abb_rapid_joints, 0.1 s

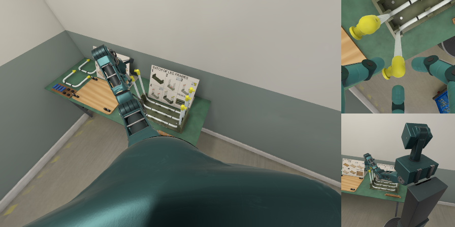R joints -19 55 68 -16 -86 -160, 660 168 373, 0 -1 -100, -100 10 0, 42, tips 0 -30 152, 25 15 152, -26 15 152. Torso joints 721. Base. Camera 95 -13 898, 48 -10 -87, -20 -98 0
MoveAbsJ [-19.1,55.2,68.0,-16.0,-86.0,-159.5], vmax, fine, tool0;
g_MoveTo 42.3;
Set_thumb [0.0,-29.7,152.4];
Set_index [25.3,14.6,152.4];
Set_middle [-25.5,14.7,152.1];
Set_torso [721.1];
Set_base [0.0,0.0,0.0];

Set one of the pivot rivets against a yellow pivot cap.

MoveAbsJ [-21.3,55.4,73.4,-18.8,-91.8,-157.4], vmax, fine, tool0;
g_MoveTo 43.0;
Set_thumb [0.0,-30.0,152.4];
Set_index [25.8,15.1,152.4];
Set_middle [-26.4,15.6,152.3];
